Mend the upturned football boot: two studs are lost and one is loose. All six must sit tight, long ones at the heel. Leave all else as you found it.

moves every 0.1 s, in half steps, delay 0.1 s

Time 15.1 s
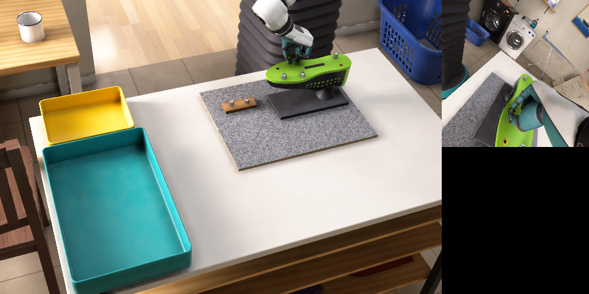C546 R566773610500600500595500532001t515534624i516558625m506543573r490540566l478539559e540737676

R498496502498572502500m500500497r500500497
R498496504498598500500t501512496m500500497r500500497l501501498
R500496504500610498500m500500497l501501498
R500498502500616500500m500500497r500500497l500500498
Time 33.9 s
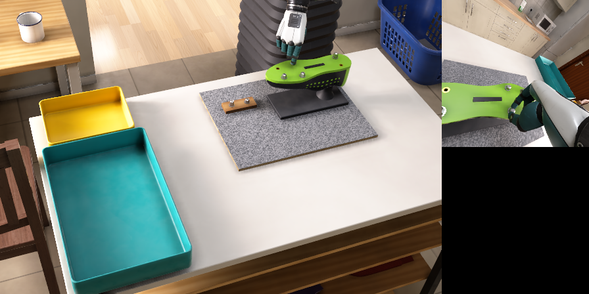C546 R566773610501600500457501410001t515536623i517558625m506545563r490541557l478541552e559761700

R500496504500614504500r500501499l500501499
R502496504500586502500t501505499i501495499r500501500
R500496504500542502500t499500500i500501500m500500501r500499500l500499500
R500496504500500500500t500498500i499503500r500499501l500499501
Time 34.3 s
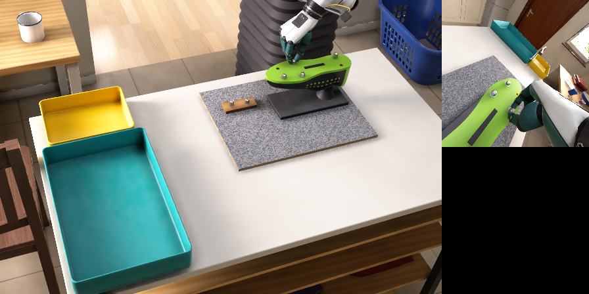C546 R566773610500600500410500456002t515535624i517558625m506545562r490542556l478542551e569753694

R500496504500470500500t500496500i499504500
R500496504500440500500i500504500
R500496502500412500500i500503500
R502496502500396500500t500497500i499503500m500501503r500499504l501499503
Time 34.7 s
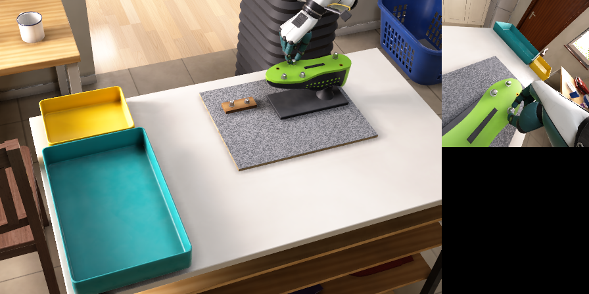C546 R566773610500600501425500434007t515531624i516562625m507546563r490541557l478541552e564759698

R500496502498392500500m500498506
R502496502498390498500i499502500m500496506r500501505
R502496502500390498500m500498506r500500505l500500502
R502494502500390498500t501499500m500500505
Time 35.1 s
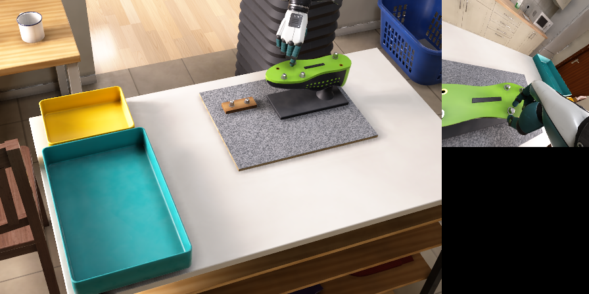C546 R566774610499600500491500400010t515529624i515565625m507543569r490541562l478540555e546763702

R502494502500390498500r500499503l500500502
R502496504500390498500r500500502
R502496504500390498500m500500502l500500502
R502494502500392498500
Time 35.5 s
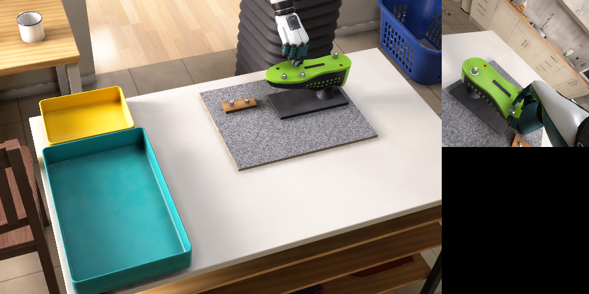C546 R566774610499600500562501421011t515528624i515566625m507543573r490540566l478540557e528756696

R500494502502390496500
R502494502502416496500l501500501
R502494502500456496500
hold
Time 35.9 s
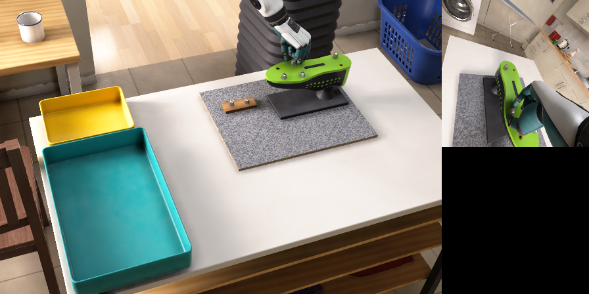C546 R566774610500600500597500474011t515528624i515566625m507543574r490540566l479540559e528748688

R500494504500498500500l500499501
hold
R500496502
hold
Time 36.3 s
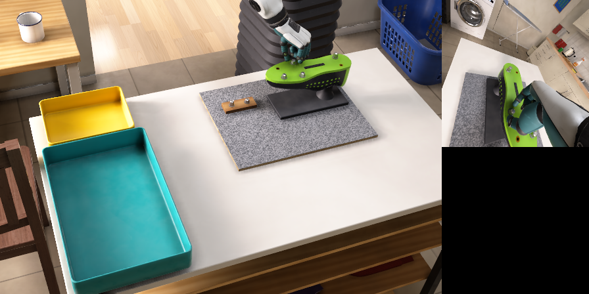C546 R566773610500600500597500477011t515528624i515566625m507543574r490540566l479539560e528747687

hold
hold
R500498504500502500500t499503500i500497500
hold
R500498502500504500500i500496500
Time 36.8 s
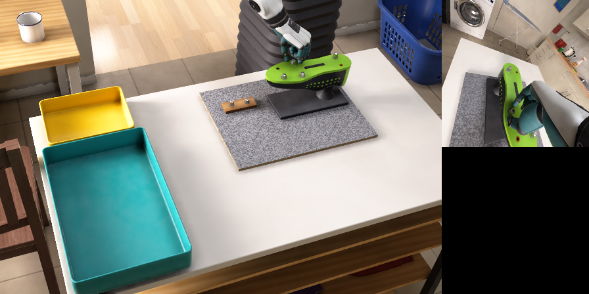C546 R566774610500600500597500476009t515529624i515564625m507543574r490540566l479539560e527748688

Rt500503500i500496500
hold
Rt500503500i500496500
R500496504500502500500t500503500i500496500
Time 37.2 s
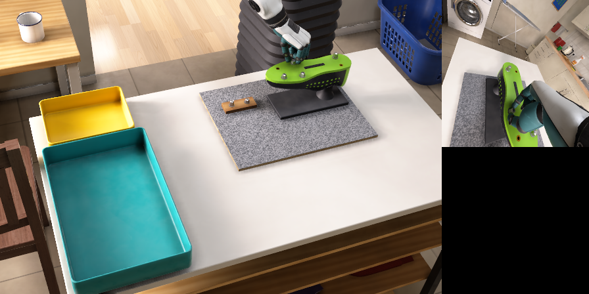C546 R566774609500600500597500474004t515533624i516560625m507543575r490540566l479539560e527748688

R500496504500504500500i500496500
R500498504500506500500t500503500i500501500
R500498502500506500500i501495499
Rt501511496i502486495m500500498r500500498l500500498
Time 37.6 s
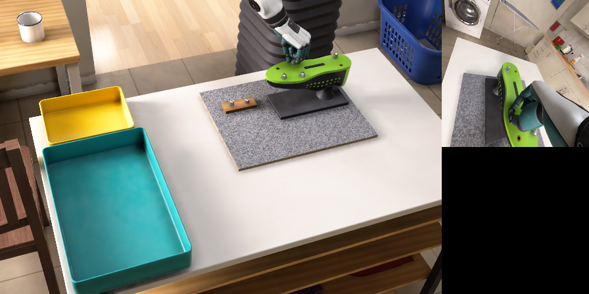C546 R566774610500600500596500472001t515535624i516559626m507543575r490540566l479539560e527748688

Rt503520492i504478490m500500497r500500497l501500497
Rt503522491i505476489m500500497
R500496504t503522491i504476489m500500497r500500497l501501497
Rm500500497r500500497
R500496504500508500500m500500497l500500498
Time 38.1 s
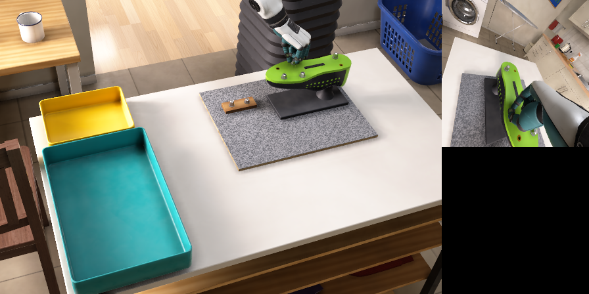C546 R566774610500600500596500471000t515536624i516557625m507543571r490540563l479540556e527748688

R500496504500522500500m500500497r500500497l500500498
R500496504498534502500
R500496504498540502500m500500497r500501497l500501498
R500496504500536500500
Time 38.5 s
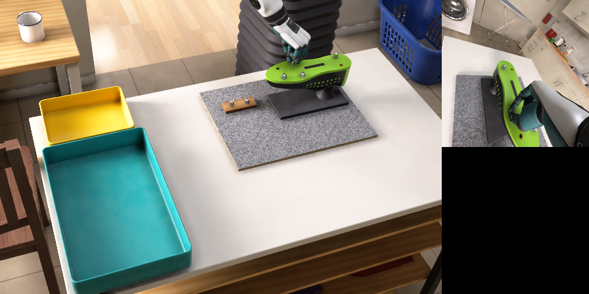C546 R566774609500600500590500455000t514537623i518557625m507543567r490540559l479540554e525751692

R500496502500530500500t506522491m500500497r500501498l500501498
R500496502500524500500
R500496502500520500500
R500496502500520500500t508522491m500501498r499501499l500501499
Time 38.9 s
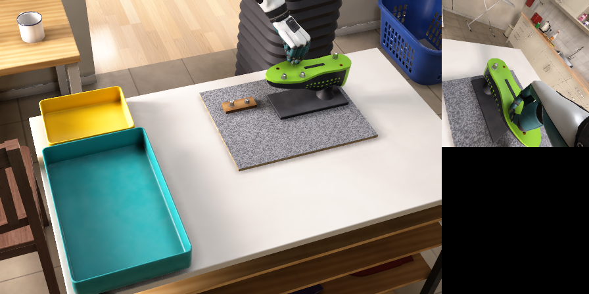C546 R566774610500600500579500438000t512537623i518556625m507543564r491541557l478541552e525753695

R500496504500520502500
R500496504500520502500
R500496504500520500500t509522491m500501500r500502499
R500496504498522500500
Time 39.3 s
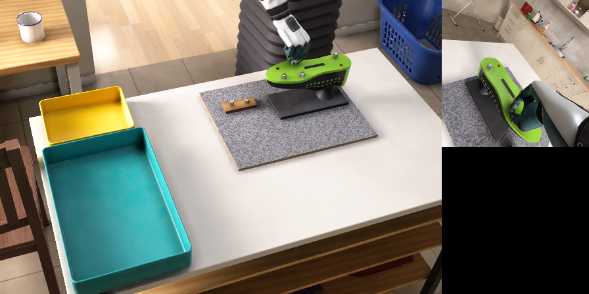C546 R566774610500600500570500428000t512537623i518556625m507544563r490542556l478542551e527755696

R500496504498522500500
R500496502500522502500
R500496502500520500500t511522491
R500496502500520500500
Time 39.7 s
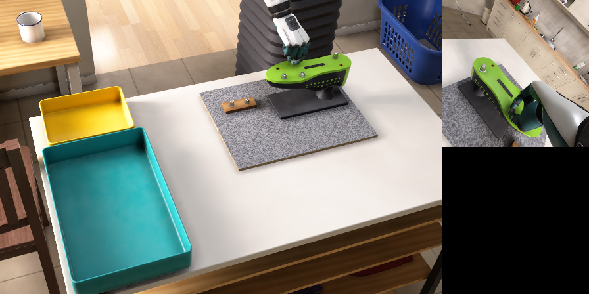C546 R566774610500600500558500419000t512537623i518556625m507545563r490543556l478542551e529757698

R498496504500520500500
R500498504500520502500t512523490
R500498504500516502500
R500496504500512502500
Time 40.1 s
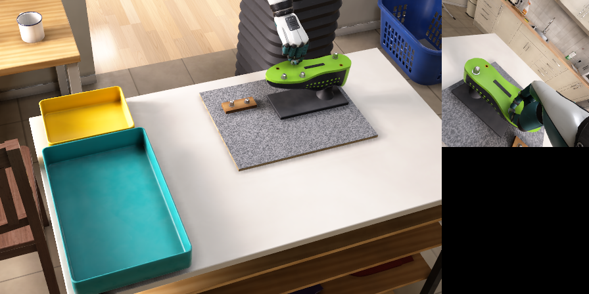C546 R566774610500600500547500412000t512537623i519556625m507545563r490543556l478542551e532759699

R500496502500510500500
R500496502500510500500t513523490
R500496504500510500500
R500496504500510500500
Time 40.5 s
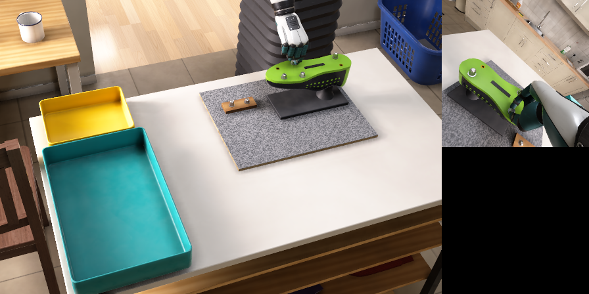C546 R566774610500600500541500409000t512537623i519556625m507545563r490543556l478542551e533760700

R500498502500512500500t515523490
R500498502500512502500
R500496504500512502500
R500496502500510500500
